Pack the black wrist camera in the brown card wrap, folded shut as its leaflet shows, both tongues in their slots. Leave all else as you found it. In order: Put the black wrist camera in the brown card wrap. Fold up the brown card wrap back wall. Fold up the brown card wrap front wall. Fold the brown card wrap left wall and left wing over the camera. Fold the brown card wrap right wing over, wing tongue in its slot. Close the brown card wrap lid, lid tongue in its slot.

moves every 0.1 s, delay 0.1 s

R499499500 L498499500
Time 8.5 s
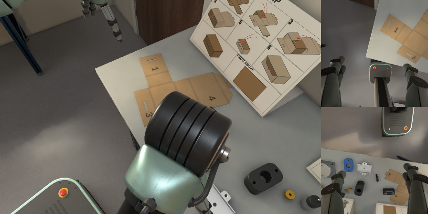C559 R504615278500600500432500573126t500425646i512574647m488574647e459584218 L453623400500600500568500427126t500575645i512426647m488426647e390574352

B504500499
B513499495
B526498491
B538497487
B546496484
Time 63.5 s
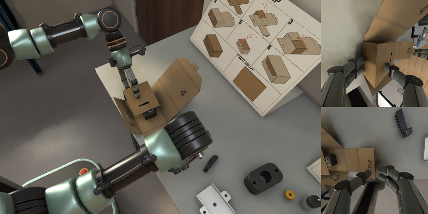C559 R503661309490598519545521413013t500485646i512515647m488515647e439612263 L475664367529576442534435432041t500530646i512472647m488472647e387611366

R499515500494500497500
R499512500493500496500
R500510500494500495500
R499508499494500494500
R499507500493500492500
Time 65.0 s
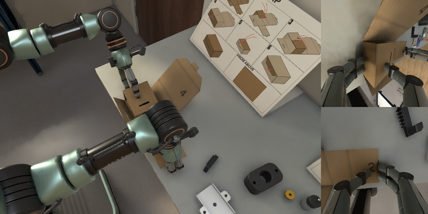C559 R502669311504600502545500411014t500485645i512516647m488515647e430612273 L475664367529576442534435432041t500529645i512472647m488471647e387611366

Li500501500
hold
R499500501
Rt500499501
hold
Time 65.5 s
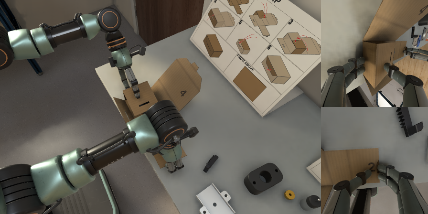C559 R502669311504600502545500411013t500485645i512515647m488515647e429612273 L475664367529576442534435432041t500529645i512472647m488471647e387611366

R501499499t500494501i500502500m500504500
R503499496t500492500i500502499
R504498494502499501500t500490500i500506500m500506500
R503496496506499505500t500495500i500507500m500506500
R501494499511500510500t500498500
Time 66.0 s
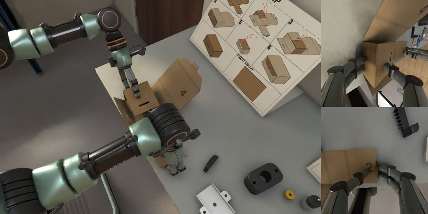C559 R503668309501600506546505411028t500476646i512520647m488521647e432612269 L475664367529576442534435432041t500529645i512472647m488471647e387611366

R500492500515500512500i500503500
R499491503518500512500 Lt500488498
R496492507520500512500
R494490511519500510500 Li500502499
R494486512514500507500
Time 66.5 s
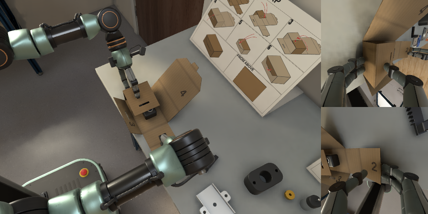C559 R501663313481591538541542419031t500475646i512523647m488523647e441611256 L475664367529576442534435432041t500529645i512472647m488471647e387611366

R493483513509500505500 Lm500501500
R492482515505500503500
R491482518
R490485520502500501500 Li500501500
R489489521503500501500
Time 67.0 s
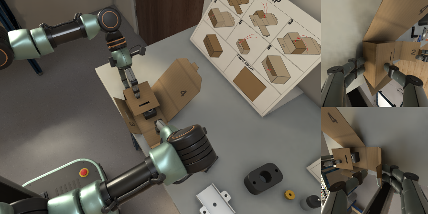C559 R497654322476585546539552424031t500475646i512523647m488523647e440612259 L475664367529576442534435432040t500529645i512472646m488472647e387611366

R488494521503500502500
R491496516503500502500t500503499i500499500m500498499
R496493508t500507498i500496499m500494498
R502490498
R505488490i500496499
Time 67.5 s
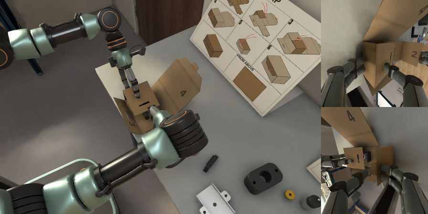C559 R493650328475583550538556426023t500481644i512521646m488520646e438612263 L475664367529576442534435432040t500529645i512472646m488472647e387611366

R509490483502500501500t500503500i500497500m500497500 Lm500501500
R514495475504500502500t500503500i500497500m500497500
R518502469506500503500m500497500 Li500501501
R519509467507499504500t500503499i500497499m500497499
R518515467508500505500t500504499i500496499m500496499
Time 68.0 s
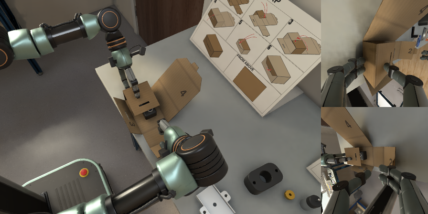C559 R501649314471578556536563431015t500485644i512517646m488516645e447609247 L475664367529576442534435432040t500529645i512472647m488472647e387611366

R515520473510500505500t500498501i500500501m500501501 Lt500489498
R510524482509500504500t500503500i500497500m500498500
R505524491507500503500t500498502i500501501m500501502
R500519498505500502500t500502500i500498500m500499500 Li500501499
R499509500t500509497i500493498m500493498
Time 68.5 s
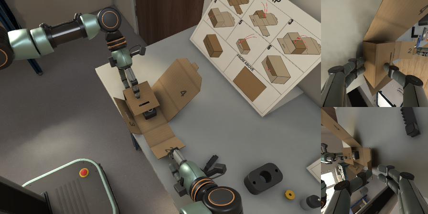C559 R505661306466566567530575441012t500486645i512515646m488515646e452606241 L475664367529576442534435432040t500529645i512472647m488472647e387611366

Rt500501500i500499500m500499500
Rt500496501i500501501m500501501 Lm500502500
hold
R500504500499501500500
R500512500496501499500
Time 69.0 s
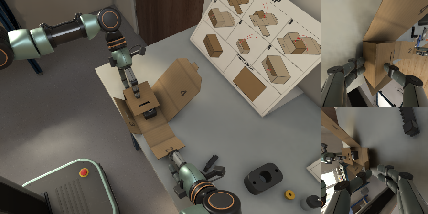C559 R506662305466566567530575441012t500485645i512514646m488514646e452606242 L475664367529576442534435432040t500529645i512472646m488472647e387611366

R499515501495501498500
R498510503 Lm500501499
R497504505
R497498506502500501500
R497494507505500502500
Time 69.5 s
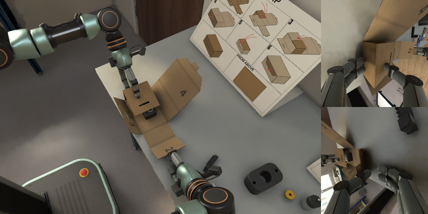C559 R505666307467569565530573439013t500484645i512514647m488514646e451607244 L475664367529576442534435432040t500529645i512472646m488472646e387611366

R496492508506500503500
R494494512505500503500
R490498519
R487502525498500499500 Lm500501500
R485505528493500496500 Li500502500
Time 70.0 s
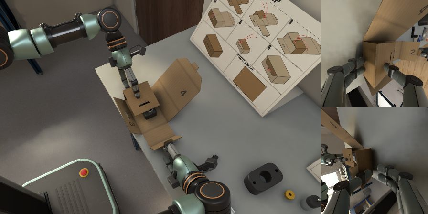C559 R500664316465564569528577443013t500484645i512514647m488514646e449609248 L475664367529576442534435432040t500529645i512472646m488472646e387611366

R487507526489500494500t500500501
R490509519487500494500
R493508513489500495500
R495504510493500496500
R496500507496500498500 Lt500490499m500501501
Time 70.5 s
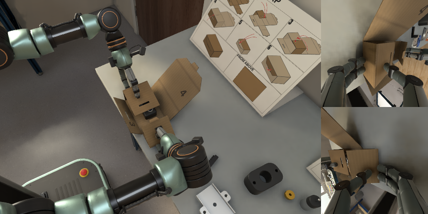C559 R496668325472579555535561429011t500485645i512514646m488514646e441611259 L475664367529576442534435432040t500529645i512472647m488472646e387611366

R497498505
R498496504500500500500t500498500 Li500501500
R498493503
R498489503502500501500
R497487504504500502500i500497499m500496499
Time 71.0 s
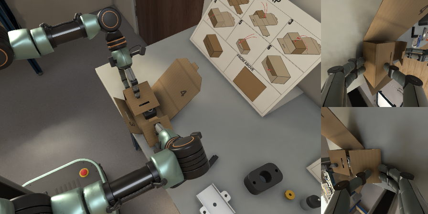C559 R496665325473580554535560429016t500484645i512517647m488517647e440611259 L475664367529576442534435432040t500529646i512472647m488472647e387611366

R497487505507500504500i500496499
R497487506511500506500m500495499 Lm500501499
R496489507513500507500m500496499 Lt500490498
R495491508516500508500t500504499i500496499m500496499
R496494507517500509500
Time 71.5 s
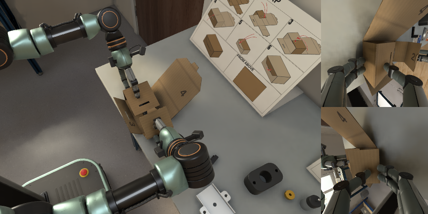C559 R494658328466565568529576442012t500484645i512512646m488513646e443611255 L475664367529576442534435432040t500529646i512472647m488472646e387611366

R497495506517500509500t500501499i500501500m500501500
R498497505515500508500t500497500i500505501m500505501
R498501504510500505500t500495501i500506501m500506501
R498503503505501502500i500506501
R499503502502501501500i500507502m500507502 Lt500490498
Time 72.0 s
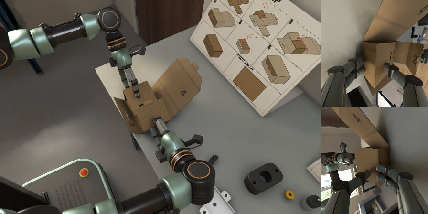C559 R493657331460544580520590460013t500482645i512512645m488512645e446610254 L475664367529576442534435432040t500529645i512472647m488472646e387611366

Ri500508502
Ri500509503m500509503
Ri500510503m500510503
R499502502502500501500i500511504m500511504 Lm500501500
R498501503507499503500i500512504m500512504
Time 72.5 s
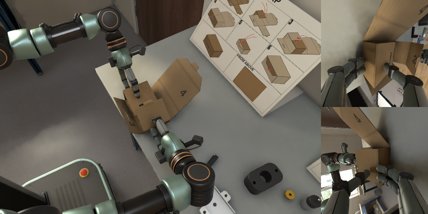C559 R493656331460542581518591462014t500482646i512513645m488513645e446610254 L475664367529576442534435432040t500529645i512472647m488472646e387611366

R498501505509499505500i500512504m500512504
R498503505508500505500i500512503m500512503 Lm500501500
R498503504503500501500i500506501 Lt500491498
R499501501494500496500i500497499m500502501
R499501499490500495500i500493498m500498500
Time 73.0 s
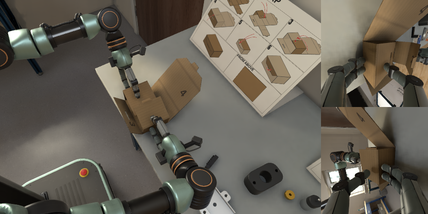C559 R492657332458536583516593468026t500482646i512524648m488525648e448609256 L475664367529576442534435432040t500529645i512472647m488472646e387611366

Ri500493499m500494499 Lt500490499m500500501
Ri500494499m500493498
Ri500495499
Ri500496499m500497499 Lm500500499
hold
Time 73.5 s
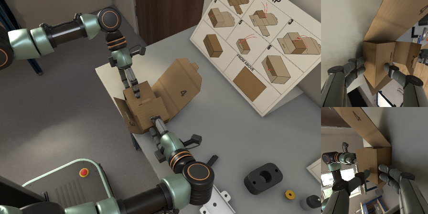C559 R492657332459541582518591464019t500482646i512517647m488518647e447610255 L475664367529576442534435432040t500529646i512472647m488472647e387611366

Ri500497499
hold
R500500500494500497500i500498499
R500501500485500492500i500499499
R498502502478500489500
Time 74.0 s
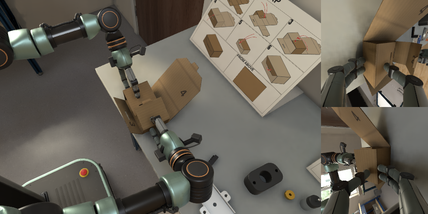C559 R492658332461551577523586454018t500482646i512515646m488518647e444610256 L475664367529576442534435432040t500529646i512472647m488472646e387611366

R497503505473500487500i500501500
R498503506478500488500i500502501
R499501504488500494500i500502501
L499502499t500495499i500496499m500497500
L500493497i500496500
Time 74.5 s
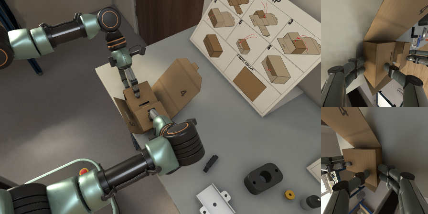C559 R492660333471577557534564431019t500481646i512517646m488518647e438612264 L474664367529576442534435432041t500529646i512472647m488471646e387611366

L500484496501499501500t500496499
L501477496t500500499
L499481498t500506500
R497499502 L499490499t500507501
R497499504
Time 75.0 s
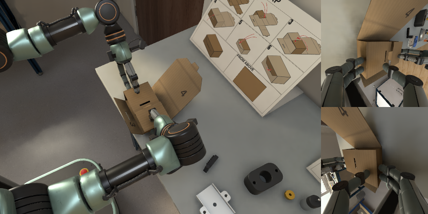C559 R492660333471577557534564431019t500481646i512517647m488518647e438612264 L475656366529577443535436432045t500530645i512468647m488468646e386611364

R497499505
R497499504501500500500
R497500504502500500500
R497500503 L499499499
R497500503
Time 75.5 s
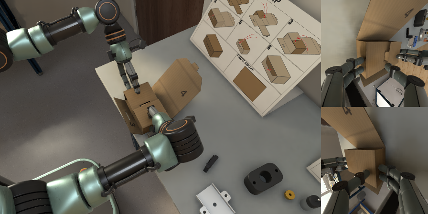C559 R491659336471576558534565432020t500481646i512517647m488518647e437612265 L475656366529577443535436432047t500532646i512468647m488468646e387611364

R497500502501500501500
R498501502t500501499
R498501502501500501500
R498501502501500500500
Rm500499500 Li500501500
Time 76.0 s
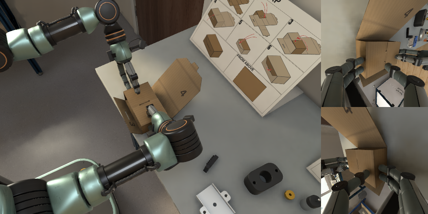C559 R490660337470574559533567433020t500481645i512517646m488518647e437612265 L475656366529577443535436432047t500532646i512468647m488468646e387611364

R498501501t500501500
Lm500501501
R499501501i500501500
hold
Rt500502500 Li500502500m500501500
hold
R499498499503496497500t500497500i500505500m500504499 L498500503501504496500t500505500i500497500m500496500
R501492495507490492500t500496500m500505500 L495501508502511489500
R503486492512483487500t500491500i500508500m500509500 L491502514503518482500i500496500
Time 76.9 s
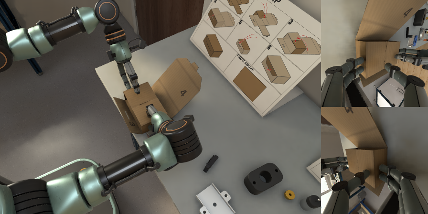C559 R490659337469574560538568437023t500480645i512520646m488519646e437612264 L475656367530576442529435429050t500534646i512467647m488467647e385612366

R503482491517477482500t500489500i500509500m500511500 L489502519504524476500t500501500i500498500
R500485492520474478500m500508500 L491504518505526472500t500507500i500492500m500493500
R497490496521474476500 L496507513506526469500t500508500i500492500m500492500
R495495500521475475500 L499509508507525467500
R494498501522476474500 L502510505507524467500t500503500
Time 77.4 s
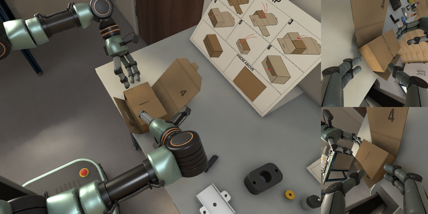C559 R490652334467564570582556487045t500468646i512530647m488530646e438612257 L472659375537565433463444426067t500542646i512459647m488459647e380611376

R494500501521477475500 L503511503507524467500
R494500501521476475500 L503512503507524467500
R494499502519479477500 L503511503507521471500
R495499502516483482500 L503508502506516476500
R496499501511488488500 L501505501504511483500
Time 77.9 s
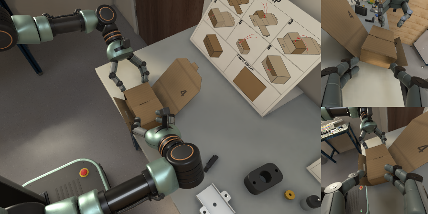C559 R487652335463552577592511537045t500468646i512530647m488530646e438612255 L474665377540550423415489448070t500544646i512457647m488457647e386608382

R498499500505494494500
hold
L499499499500501500500
R499499499
L500499499500500500500
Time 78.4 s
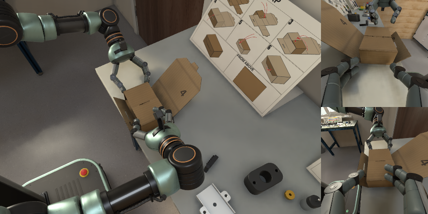C559 R487652335461550577589500545045t500468646i512530647m488530646e439612256 L474666377540547421411500455070t500544646i512457647m488457647e388607384

hold
hold
R499499499
hold
R499499499
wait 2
Lt500503500i500496500m500497500
Lt500519500i500481500m500482500
Lt500539494i500460494m500463495
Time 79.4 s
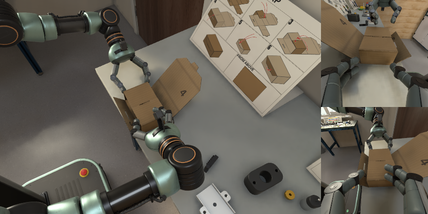C559 R487652335461550577589500545045t500468646i512530647m488530646e439612256 L474666377540547421411500455073t500546646i512455647m488455647e388608383

Lt500549484i500454487m500449484
Lt500540480i500460482m500461483
Li500475486m500475485
Lt500509493
Lt500503496i500496496
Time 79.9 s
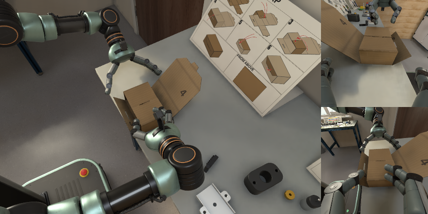C559 R487652335461550577589500545045t500468646i512530647m488530646e439612256 L474666377540547421411500455126t500599630i512399630m488401631e388608383

Lt500502497i500500499
R498501499 L501500494
R497503498 L504502485500499499500
R497505498500500499500 L507503479t500499502i500501501m500501501
R498505498 L508501478t500495504i500504503m500504503
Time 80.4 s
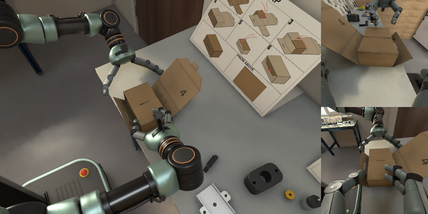C559 R486653335461550577589500545045t500468646i512530647m488530646e438612255 L475667373541547422411500454126t500601626i512399629m488399629e388608380

R499504499 L507499484t500498502i500502502m500502502
R500502500 Lt500494504i500506504m500506504
L500500499t500501500i500501500m500500499
Rm500501501 Lm500499499
Rm500502501 Lt500500501i500501501m500500499
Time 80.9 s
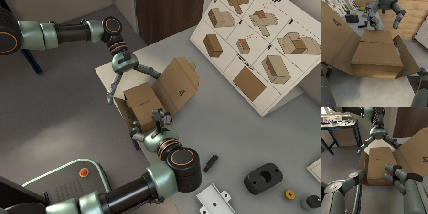C559 R486654335461550577589499545045t500468646i512530647m488529646e438612255 L478667367541547422411500454126t500598630i512403632m488403632e389609377

Lt500495503i500503502m500503502
Rm500503501 L500498500t500490506i500507505m500508505
Lt500486509i500512508m500511507
Lt500488507i500511507m500511506
Rm500504501 Lt500489506i500511506m500510505
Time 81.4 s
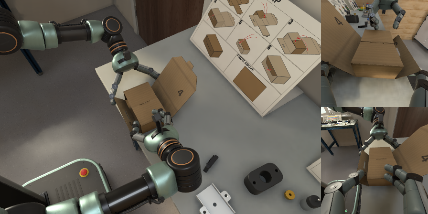C559 R486654335461550577589499545045t500468646i512530647m488529646e438612255 L478667367541547422411500454126t500586637i512411638m488413638e389609377

Lt500490506i500511505m500510505
Rm500504502 L499500499t500494504i500506503m500505503
Lt500494503i500505502m500505502
Rm500504502 L499499499i500503501m500503501
Rm500505501 L499499499t500493503i500507503m500507503
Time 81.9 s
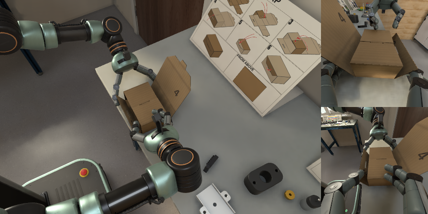C559 R486654334461550577589499545045t500468646i512530647m488529647e438612255 L478667367541547422411500454126t500576643i512420641m488423643e389609377

Lt500490505i500511506m500510505
Lt500492504
Lt500496503i500506504m500504503
Rm500506501 L499499499t500495503i500508504m500505503
Lt500493503i500508503m500506503
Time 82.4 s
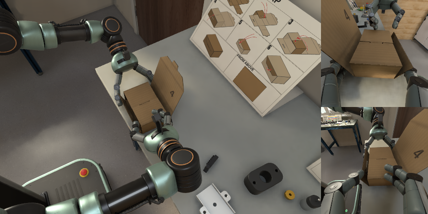C559 R486654334461550577589499545045t500468646i512530647m488529647e438612255 L477667367541547422411500454123t500569647i512429647m488431648e389609377

Lt500495502i500506502m500504502
L500500499t500493501i500506501m500505501
Rm500506501 Lt500490501i500508502m500507501
L499500499t500490501i500508502m500507501
Lt500490500i500509501m500507500
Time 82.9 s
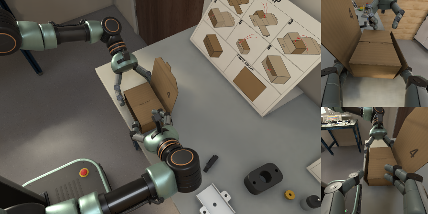C559 R486654334461550577589499545045t500468646i512530647m488530646e438612255 L477667367541547422411500454102t500558649i512437649m488441650e389609377

Lt500492500i500508501m500506500
Rm500507501 L500499499t500493499i500508500m500506499
L499499499t500492499i500506499m500507499
Lt500492499i500506499m500509500
Lt500490499i500506499m500511500
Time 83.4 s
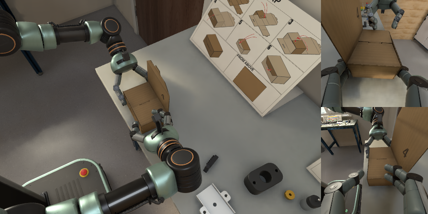C559 R486654334461550577589499545045t500468646i512530647m488530646e438612255 L477667367541547422411500454090t500552648i512445649m488446649e388609377

Lt500489499i500508499m500513500
Lt500488498i500508499m500515499
Li500509499m500516499
L498499500t500486498i500509499
Rm500507502
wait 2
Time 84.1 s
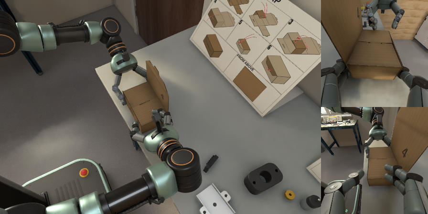C559 R486654334461550577589499546045t500468646i512530647m488530647e438612255 L477667366541547422411500453089t500552646i512446647m488446648e388609376

R505493495
R512484491m500507501
R521474491m500500499
R525471492m500495499
R527472500m500495499
